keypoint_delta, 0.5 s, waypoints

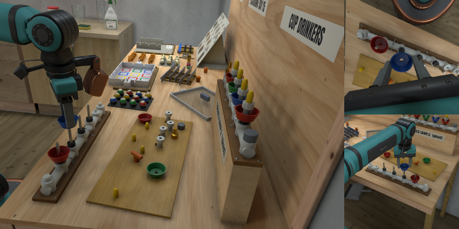R -255 359 603, 0 100 1, -51 0 86, 51. Camera 496, 3 48 87, 100 -6 0

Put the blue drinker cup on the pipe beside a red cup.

R499534501498500503503500495
